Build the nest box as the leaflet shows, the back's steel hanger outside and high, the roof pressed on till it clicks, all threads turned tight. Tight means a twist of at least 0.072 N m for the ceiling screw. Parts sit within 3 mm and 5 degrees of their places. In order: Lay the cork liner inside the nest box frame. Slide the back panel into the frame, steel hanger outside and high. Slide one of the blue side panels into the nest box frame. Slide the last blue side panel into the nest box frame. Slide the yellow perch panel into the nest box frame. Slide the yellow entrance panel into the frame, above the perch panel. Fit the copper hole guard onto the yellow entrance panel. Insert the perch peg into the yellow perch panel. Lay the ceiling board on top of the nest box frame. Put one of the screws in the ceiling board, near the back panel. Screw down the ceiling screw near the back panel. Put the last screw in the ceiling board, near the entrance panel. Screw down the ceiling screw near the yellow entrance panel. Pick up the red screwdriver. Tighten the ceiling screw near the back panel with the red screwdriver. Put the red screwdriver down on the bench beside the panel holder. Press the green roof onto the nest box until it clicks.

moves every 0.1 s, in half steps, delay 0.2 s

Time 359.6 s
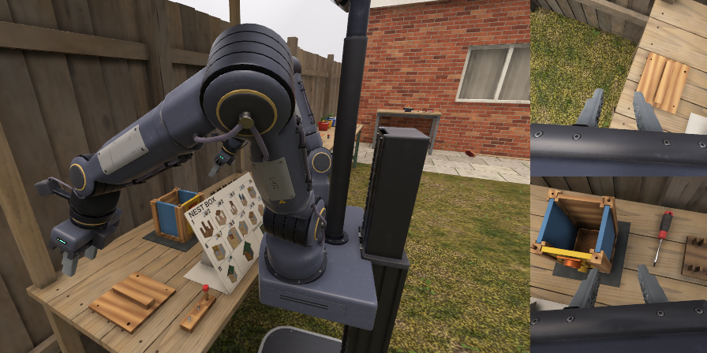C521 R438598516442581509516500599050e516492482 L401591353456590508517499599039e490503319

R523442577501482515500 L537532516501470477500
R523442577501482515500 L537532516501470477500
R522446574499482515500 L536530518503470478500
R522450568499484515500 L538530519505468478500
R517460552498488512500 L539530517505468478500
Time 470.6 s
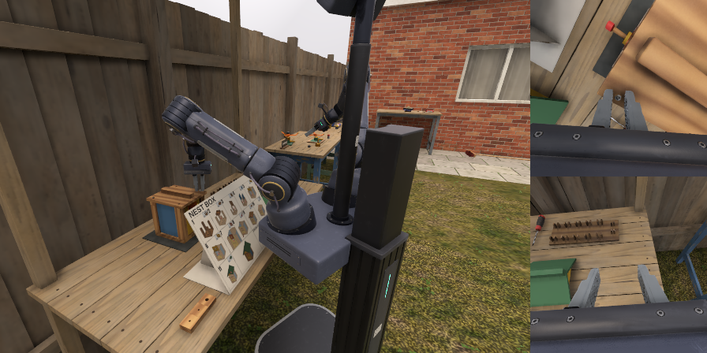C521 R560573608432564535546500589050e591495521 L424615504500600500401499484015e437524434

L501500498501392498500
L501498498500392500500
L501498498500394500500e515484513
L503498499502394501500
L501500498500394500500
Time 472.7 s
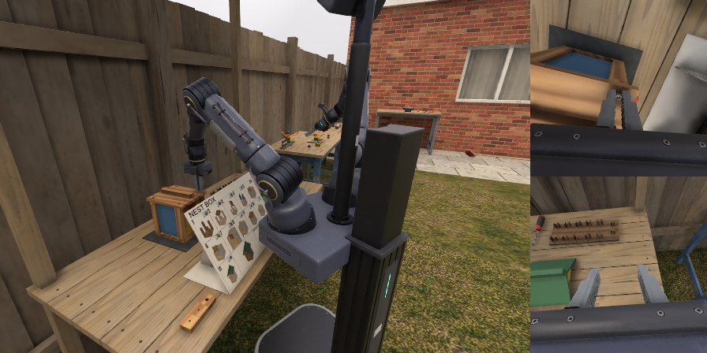C521 R560573608432564535546500589050e591494521 L424615504500600500597500475007e449512444

L501500496500586500500
L501500496500604500500
L501500496500606500500e478518484
L501500496500606500500
L501500496498606499500
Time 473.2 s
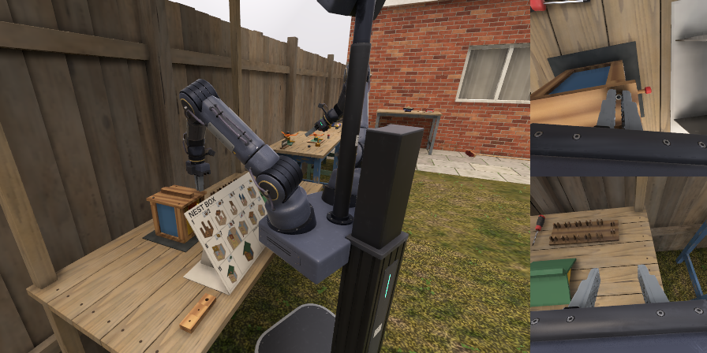C521 R560573608432564535545500589050e591494521 L424615504500600500570500429007e447514442

L501500496498606499500
L501500496500610500500e479522487
L501500496500608500500
L501500496500606500500
L501500496498608499500e480524489
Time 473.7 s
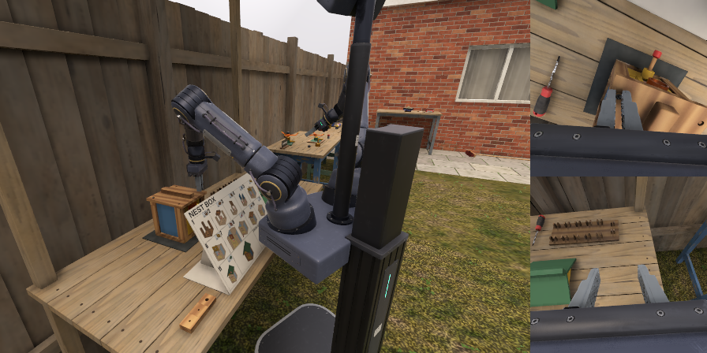C521 R560573608432564535546500589050e591494521 L424615504500600500476500403007e442518438

L501500496497608501500
L501500496500606500500
L501500496500608500500e482524490
L501500496500606500500
L501500496500608500500
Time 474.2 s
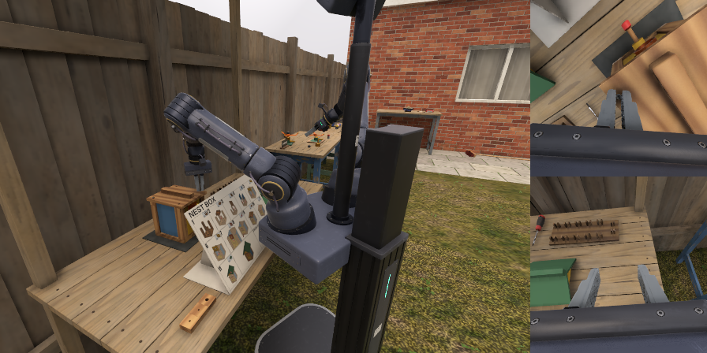C521 R560573608432564535545500589050e591495521 L424615504500600500405500470007e437524434

L501500496499608502500e485524493
L501500496497608501500
L501500496498608499500
L501500496500606500500e485524493
L501500496500608500500
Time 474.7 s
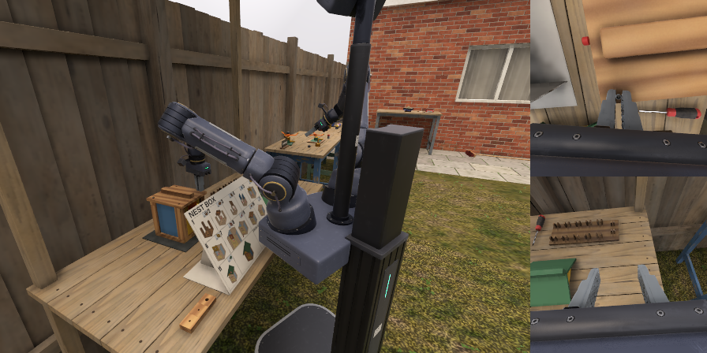C521 R560573608432564535546500589050e591495521 L424615504500600500424500566007e433529431

L501500498500608500500
L501500498500608500500e489524496
L501500498500608500500
L501500498500608500500e489526494
L501500498500606500500
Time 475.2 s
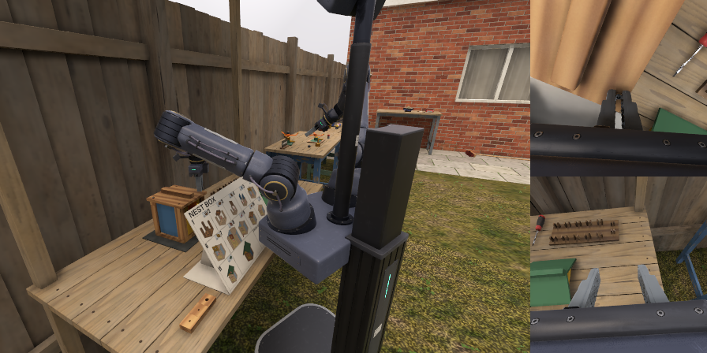C521 R560573608432564535545500589050e591494521 L424616504500600500516500599007e430535429

L501500498500604500500
L501500498500602500510e490522497
L501500498500564500508
L501500498500520500500
hold
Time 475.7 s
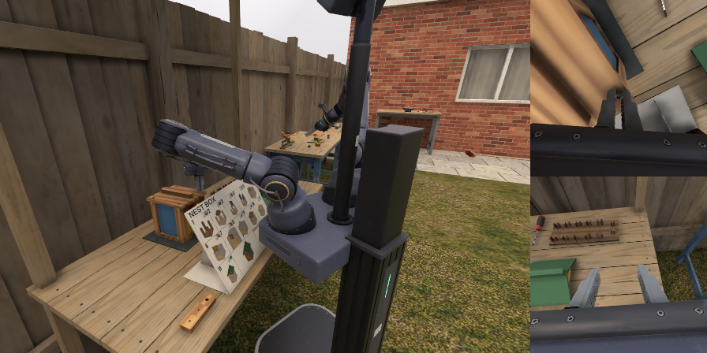C521 R560573608432564535545500589050e591494521 L424616504500600500592500540007e428541427

L503498499500500500500
hold
L501498498
hold
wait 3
L501498498500454500500
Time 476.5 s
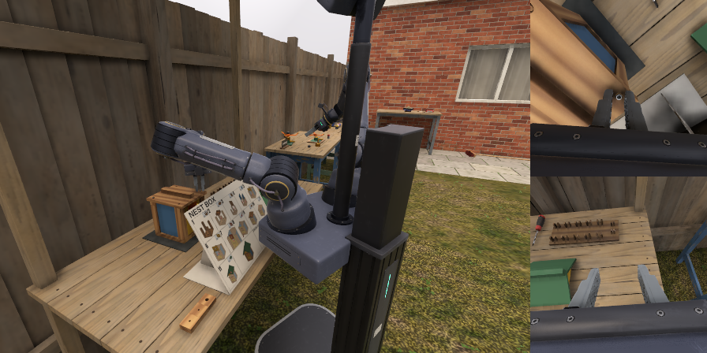C521 R560573608432564535546500589050e591494521 L424616504500600500595500531015e428541427

L501498498500410500500e506486506
L501498498500394500500
L503498499500392500500
L503498499501390503500e508482507
L501498498499394502500
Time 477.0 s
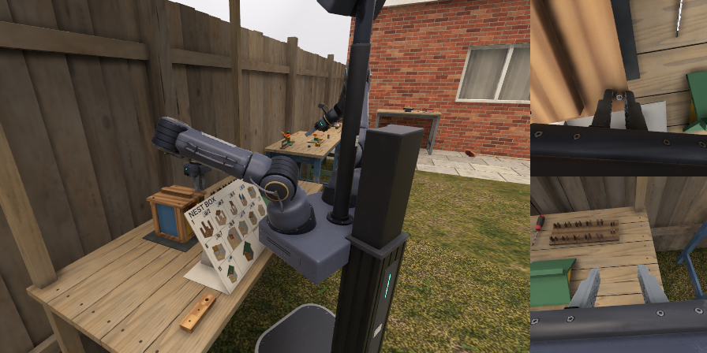C521 R560573608432564535546500589050e591495521 L424616504500600500557500582015e429538428

L501500498500394500500
L501498498500394500500
L501498498502394501500e508484507
L501498498502394501500
L501500498500392500500
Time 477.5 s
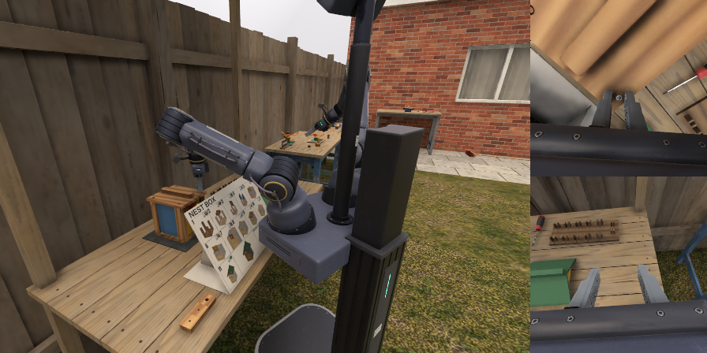C521 R560573608432564535546500589050e591495521 L424616504499600500460500592015e432532430

L501498498500392500500
L503498499500394500500e510486509
L501498498500392500500
L501500498502394501500
L501498498502394501500
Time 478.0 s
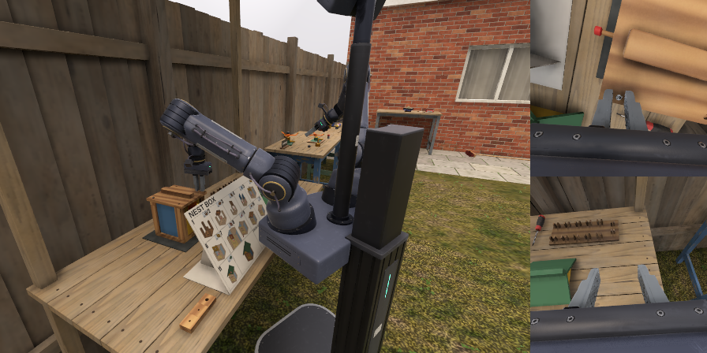C521 R560573608432564535546500589050e591494521 L425616504500600499401500514015e435527433

L503498499501394498500e511486510
L503498499501392498500
L501498498500394500500
L501498498500394500500
L501498498500394500500e513488513
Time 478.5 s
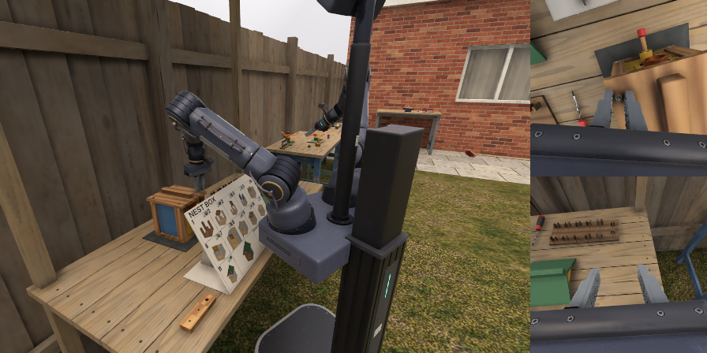C521 R560573608432564535546500589050e591494521 L424616504500600500437500423015e439522436

L501498498500394500500
L501498498500394500500
L501498498502394501500
L501500498500392500500e516488516
L501500498500392500500
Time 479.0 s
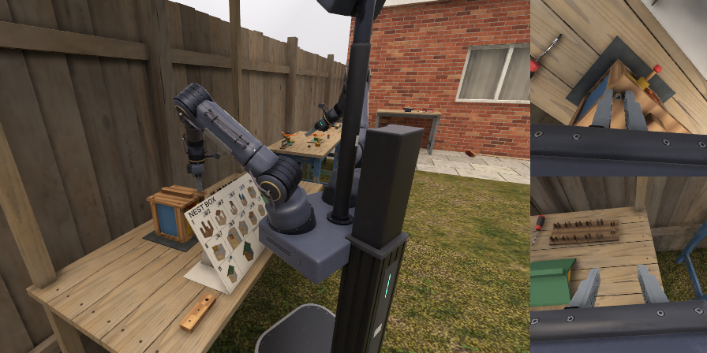C521 R560573608432564535546500589050e591495521 L424616504500600500532500405015e444517440

L501498498500392500500
L503498499500402500500e517488514
L501498498500440500500
L501498498500478500500
hold
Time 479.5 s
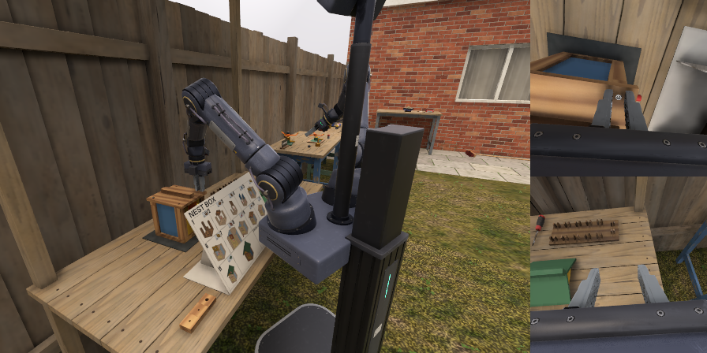C521 R560573608432564535546500589050e591495521 L424616504500600500596500471015e449513444

L501500496500500500485
hold
hold
hold
hold
hold
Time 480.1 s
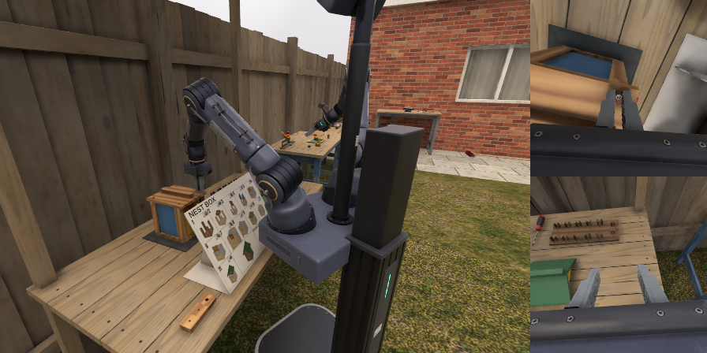C521 R560573608432564535546500589050e591495521 L424616504500600500597500475008e449513444

L501498498500508500500
L501498498500546500500
L501498498500586500500
L501498498500602500500e478516484
L501498498500606500500
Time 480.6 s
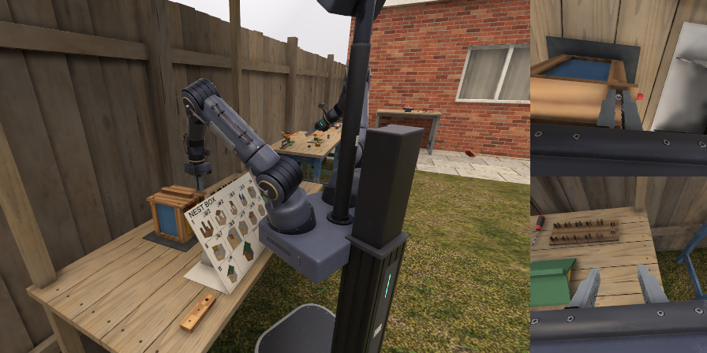C521 R560573608432564535545500589050e591495521 L424616504500600500588500453007e448513444

L503498499500608500500
L503498499500608500500
L503498499500608500500e480522485
L503498499500608500500
L501498496500608500500
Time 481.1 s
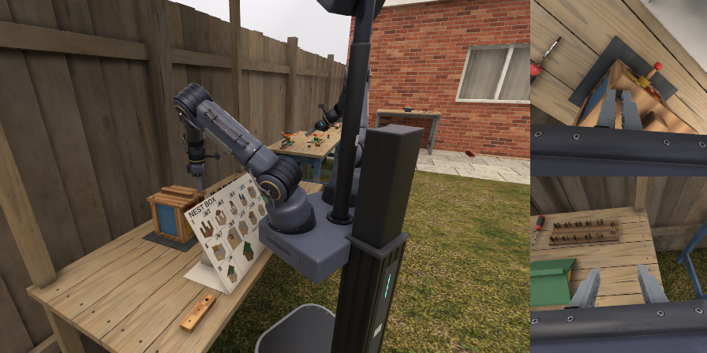C521 R560573608432564535545500589050e591494521 L424616504500600500507500400007e444517440

L501498496500606500500
L501498496500606500500e479522487
L501498496498608499500
L501498496498606499500
L501498496500606500500
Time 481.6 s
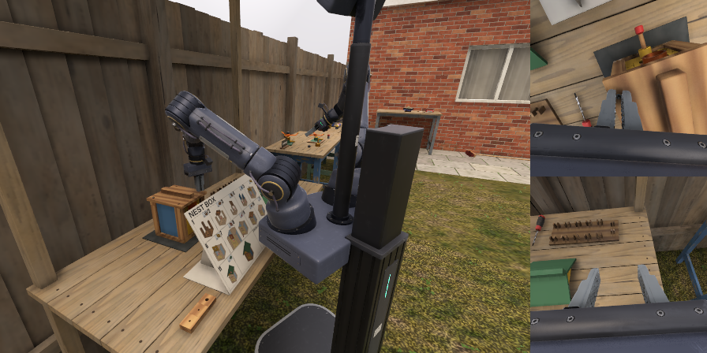C521 R560573608432564535546500589050e591494521 L424616504500600500418500443007e439522435

L501498496500606500500e484524491
L501498496500608500500
L501498496500608500500
L501498498499608502500e485524493
L499498497499606502500
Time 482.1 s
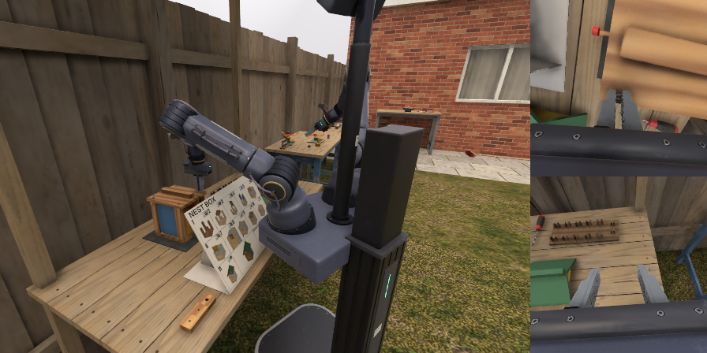C521 R560573608432564535545500589050e591495521 L425616504500600500408500540007e435527432

L499498497500608500500
L499498497500608500500e487524494
L499498497499606502500
L499498497499608502500
L499498497500606500500e489524496
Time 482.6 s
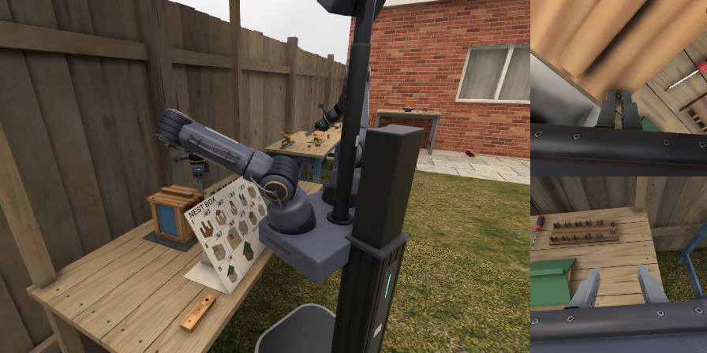C521 R560573608432564535545500589050e591495521 L425616504500600500486500599007e431533430

L499498497500606500500
L499498497500608500500e490524497
L501498498500608500500
L500498500500600500510
L500498500502562501508e494514498
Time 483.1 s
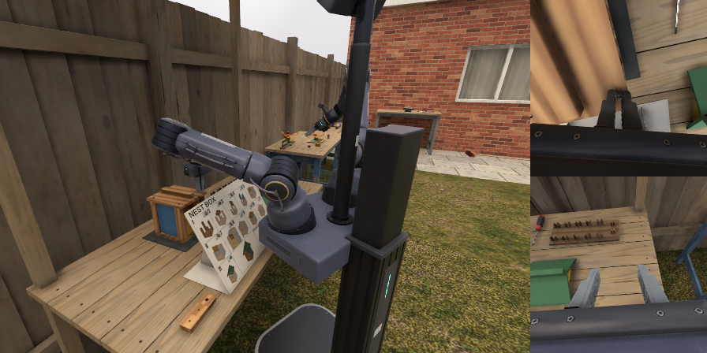C521 R560573608432564535546500589050e591495521 L425616504500600500576500564007e429539428

L500498500502522501500
hold
L501500498
hold
hold
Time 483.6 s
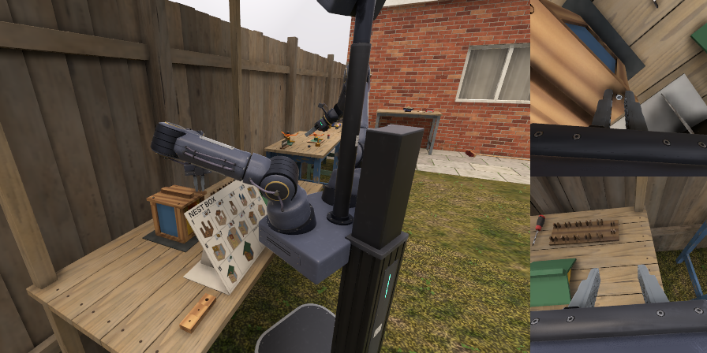C521 R560573608432564535545500589050e591495521 L424616504500600500595500531015e428542427

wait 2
L503498499500454500500
L503498499500410500500e506484506
L501498498500396500500
L501498498500392500500e507484504
L500498500500392500500
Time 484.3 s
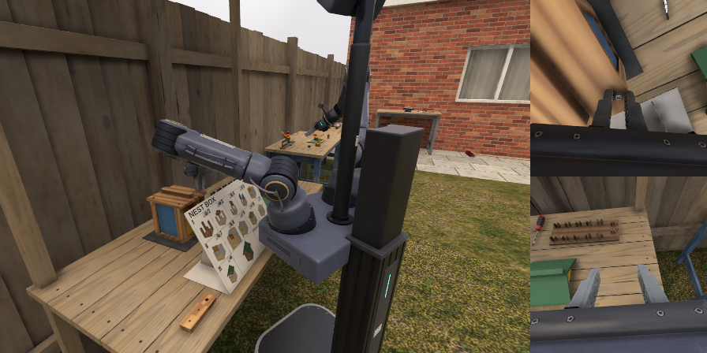C521 R560573608432564535546500589050e591494521 L424616504500600500580500560015e428540428

L501498498500392500500
L501498498499392502500e510480508
L503498499500394500500
L501498498500394500500
L501498498500392500500e510482509
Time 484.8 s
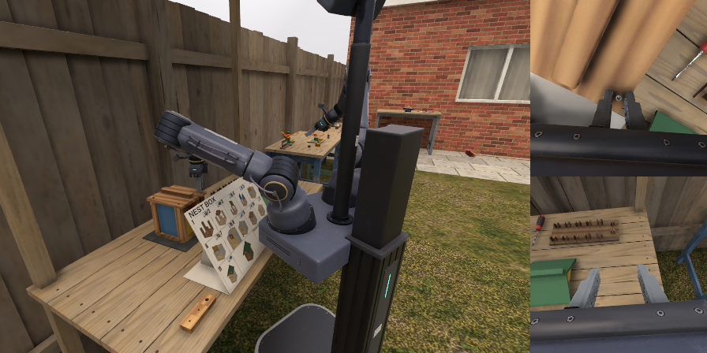C521 R560573608432564535546500589050e591495521 L424616504500600500489500599015e431534430

L501498498500394500500
L501500498502394501500
L503500499500392500500e511482510
L501498498500394500500
L501498498500394500500
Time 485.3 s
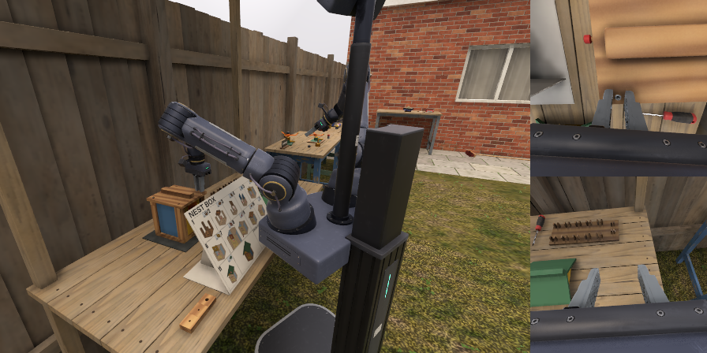C521 R560573608432564535546500589050e591494521 L424616504500600500410500543015e434528432

L503498497500394500500e513484511
L501498498500394500500
L501498498500394500500
L501498498500394500500
L501498498502394501500e513486511
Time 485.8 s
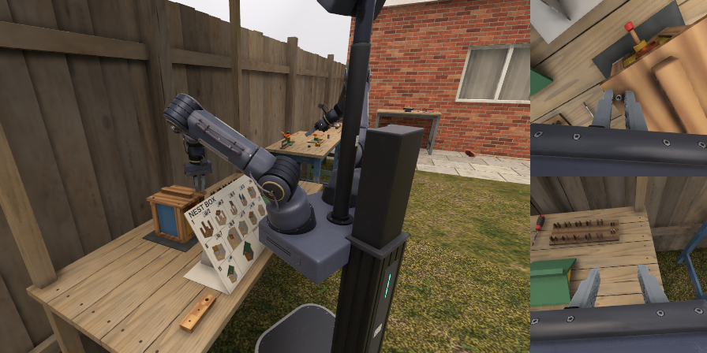C521 R560573608432564535546500589050e591495521 L424616504500600500416500446015e438523435

L501498498502392501500
L501500498500394500500
L503498499500392500500
L503498499500392500500e515488513
L501498498500394500500
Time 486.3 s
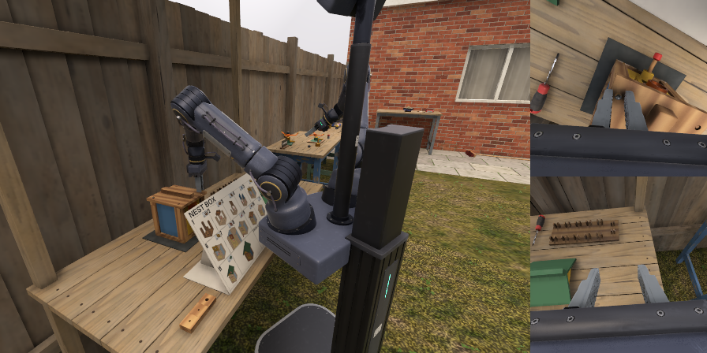C521 R560573608432564535546500589050e591495521 L424616504500600500502500400015e443518439

L499500497500394500500
L501498498502392501500
L501498498502398501500e515488513
L501498498500436500500
hold
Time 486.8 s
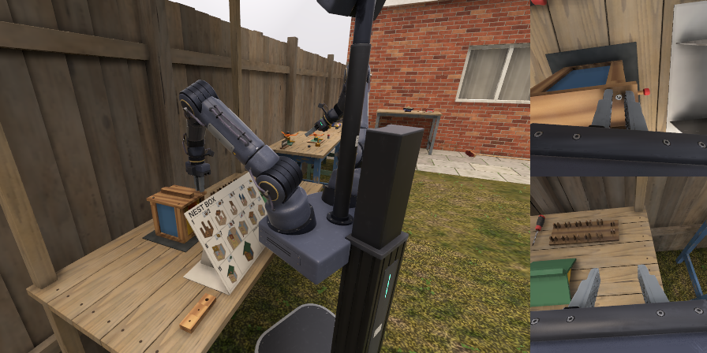C521 R560573608432564535546500589050e591495521 L424616504500600500586500449015e448514443

L501500498500498500500
L501498498500500500485
hold
hold
hold
hold
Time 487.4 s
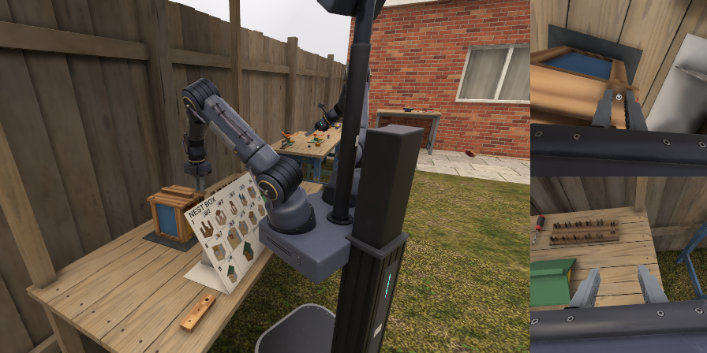C521 R560573608432564535545500589050e591495521 L424616504500600500597500475015e449513444

hold
L501500498502508501500
L501500498502546501500
L501500498500586500500
L501500498500602500500
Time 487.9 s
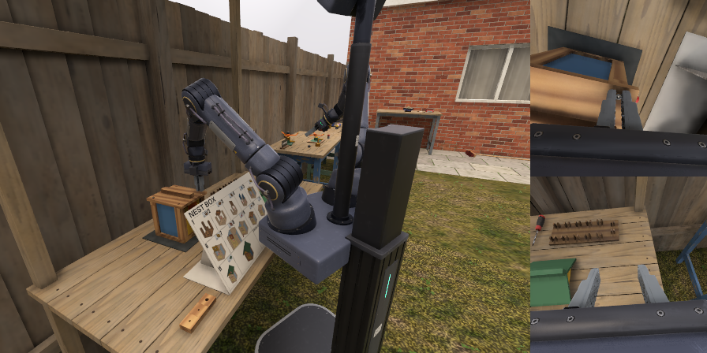C521 R560573608432564535546500589050e591494521 L424616504500600500595500468007e449513444

L501500498500604500500e478518484
L501500498500606500500
L501500498500608500500
L501500498500608500500e480520485
L501500498500608500500
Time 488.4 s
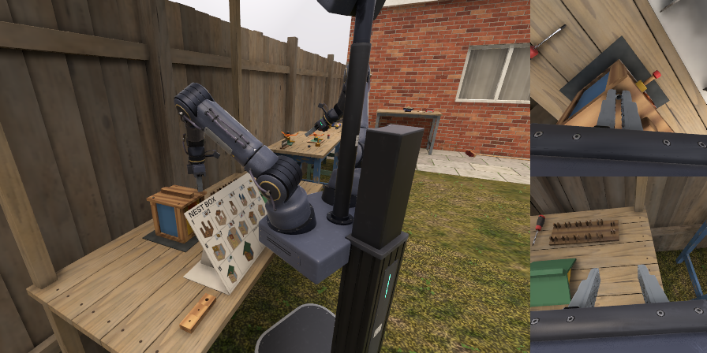C521 R560573608432564535545500589050e591494521 L424616504500600500527500404007e444516440

L501500498500606500500
L501500498500608500500
L501500498500606500500e481524487
L501500498500608500500
L501500498500606500500
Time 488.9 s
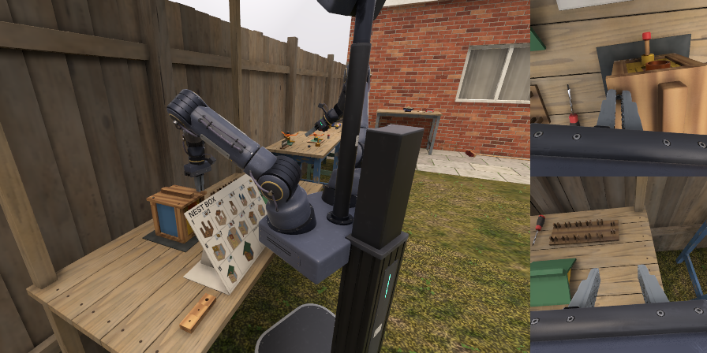C521 R560573608432564535545500589050e591494521 L424616504500600500431500427007e440521436

L501500498500604500500e484522491
L501500498500608500500
L501500498500610500500
L501500498500608500500e484524491
L501500498500606500500
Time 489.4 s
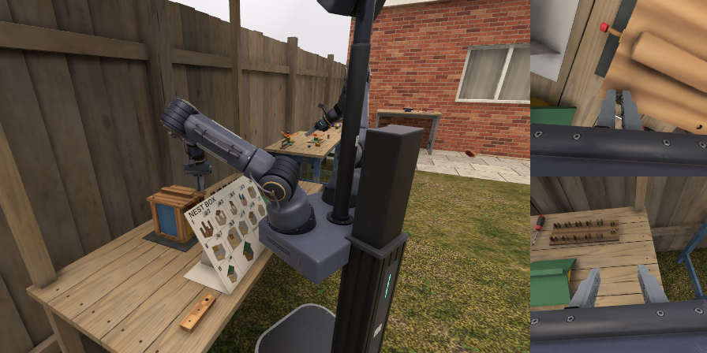C521 R560573608432564535545500589050e591495521 L424616504500600500402500520007e435527433

L501500498500606500500
L501500498500606500500e488522492
L501500498500608500500
L501500498500608500500e487526494
L501500498500608500500
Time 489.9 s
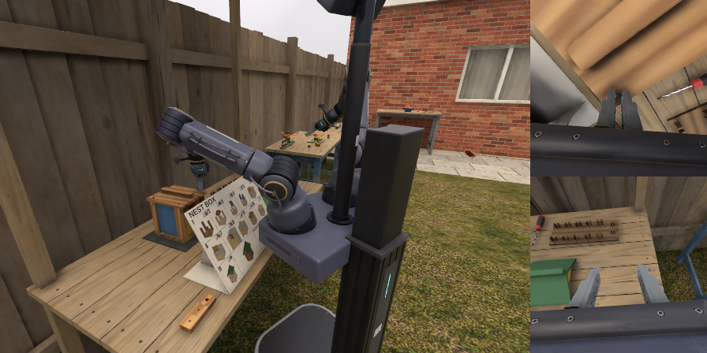C521 R560573608432564535545500589050e591495521 L424616504500600500465500594007e432532430

L501500498500604500500
L501500498500606500500e489524494
L501500498500606500500
L501500498500608500500
L501500498500598500510e491522495
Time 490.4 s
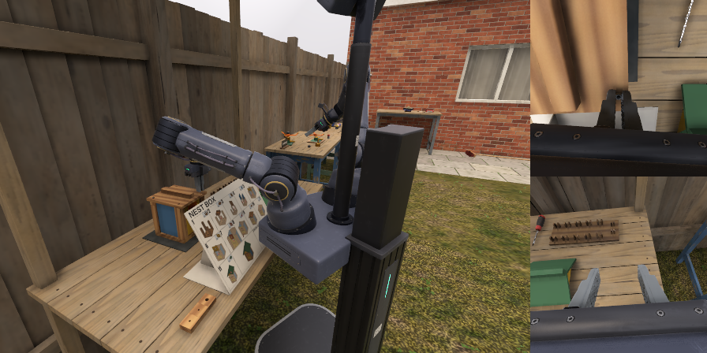C521 R560573608432564535545500589050e591495521 L424616504500600500562500578007e429538428

L501500498500564500508
hold
hold
L501500498500500500500
L501498498
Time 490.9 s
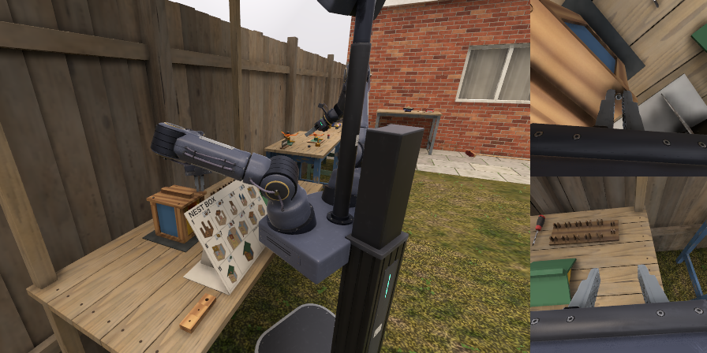C521 R560573608432564535545500589050e591494521 L424616504500600500595500531015e427542427

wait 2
L501498498502454501500
L501498498502410501500
L503498499500394500500e508482507
L503498499500394500500
L502498501500392500500e508484509
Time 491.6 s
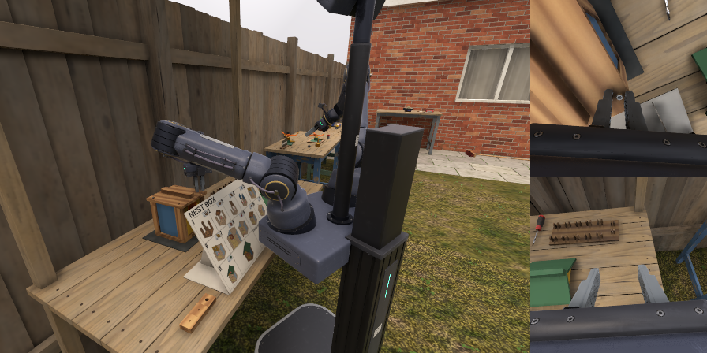C521 R560573608432564535545500589050e591494521 L424616504500600500579500561015e428539428

L501498498500394500500
L499500497500392500500
L503498499500394500500e508484507
L501498498502392501500
L501498498502394501500
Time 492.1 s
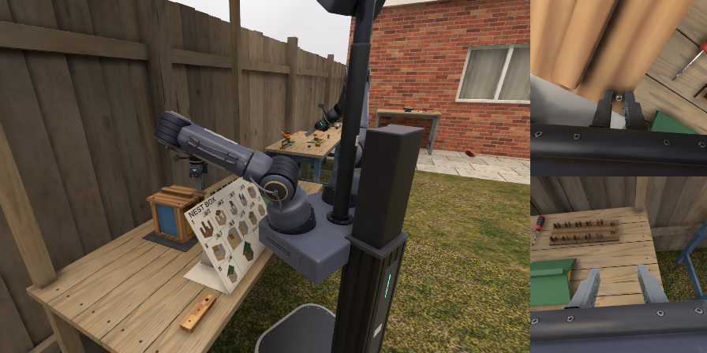C521 R560573608432564535546500589050e591494521 L424616504500600500490500600015e431534430

L501498498500392500500e511482512
L501498498500392500500
L503500499500394500500
L503498499500394500500e511484512
L501498498500392500500
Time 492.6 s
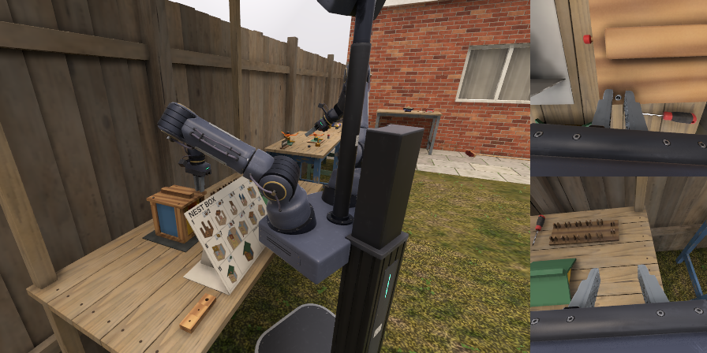C521 R560573608432564535546500589050e591494521 L424616504500600500410500543015e434529432

L499500497500390500500
L501498498500392500500
L501498498502392501500e513486511
L501498498502394501500
L503498499500394500500
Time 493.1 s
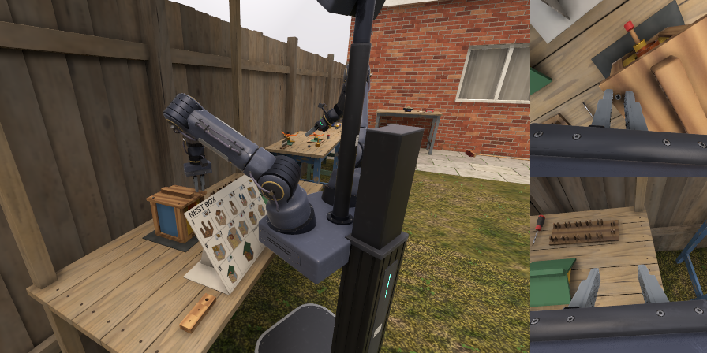C521 R560573608432564535546500589050e591494521 L424616504500600499416500445015e438523435

L503498499500394500500
L501500498502394501500e513488513
L501498496500392500500
L501498498500392500500
L501498498502394501500
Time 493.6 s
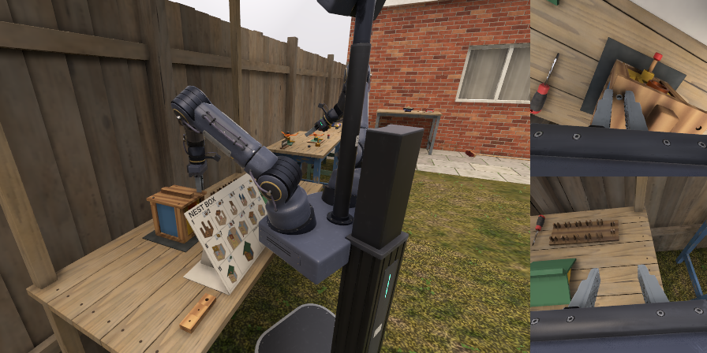C521 R560573608432564535546500589050e591495521 L424616504500600500502500400015e442518438

L501500498502394501500e515488513
L501498498500394500500
L501498498500402500500
L501498498502436501500
hold
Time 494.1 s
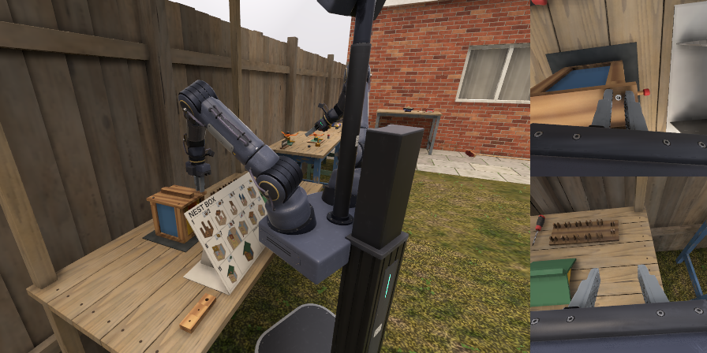C521 R560573608432564535546500589050e591495521 L424616504500600500586500449015e447514443

hold
L501500498500500500485
hold
hold
L501498498
hold
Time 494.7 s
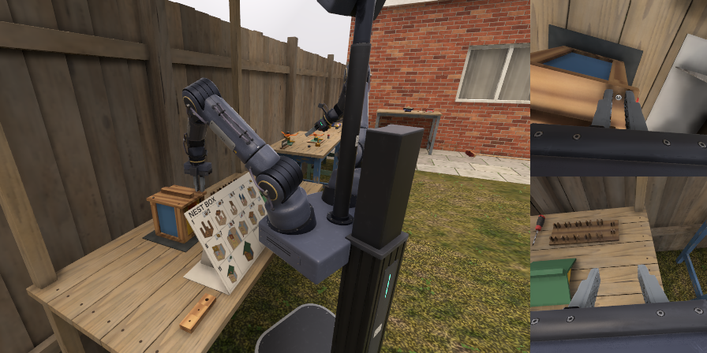C521 R560573608432564535546500589050e591495521 L424616504500600500597500475015e449513444

hold
L501498498500508500500
L501498498500546500500
L501498498500586500500e480516485
L501498498500604500500
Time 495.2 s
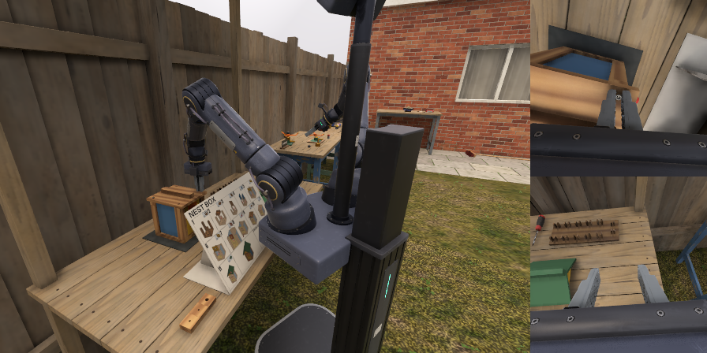C521 R560573608432564535545500589050e591495521 L424616504500600500596500473007e449513444

L501498498500606500500
L501498498500606500500
L501498498500606500500e477520486
L501498498500608500500
L501498498500608500500
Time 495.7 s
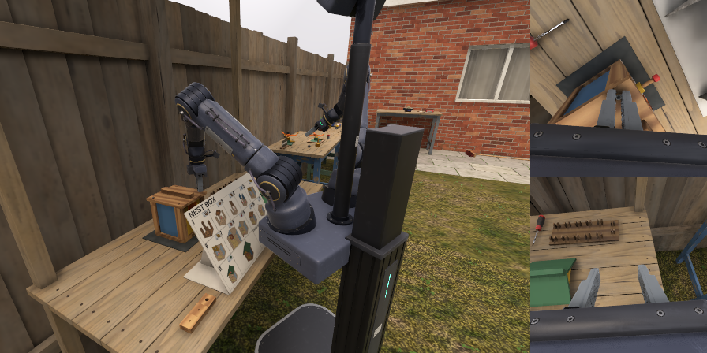C521 R560573608432564535545500589050e591495521 L424616504500600500536500407007e444516440

L501498498500606500500e481522487
L501498498500606500500
L501498498500606500500
L501498498500608500500
L501498498500610500500e482524490
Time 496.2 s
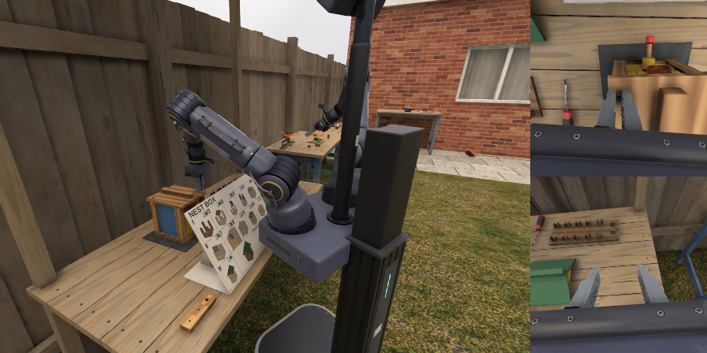C521 R560573608432564535545500589050e591495521 L424616504500600500440500420007e439522436

L501498498500608500500
L501498498500608500500
L501498498499608502500e484524491
L501498498499606502500
L501498498500606500500
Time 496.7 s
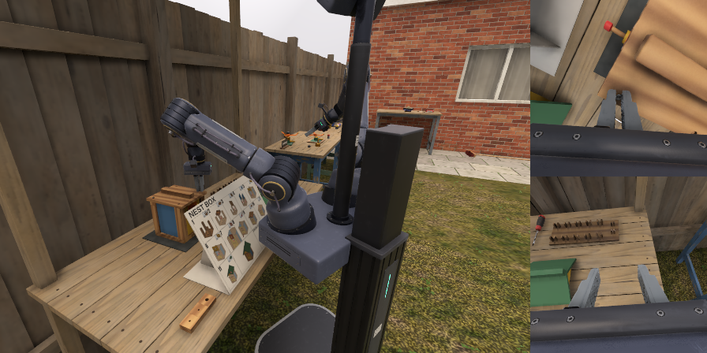C521 R560573608432564535545500589050e591494521 L424616504500600500401500510007e435527433

L501498498500608500500
L501498498500606500500e485526493
L501498498500606500500
L501498498500608500500
L501498498500606500500e489524494
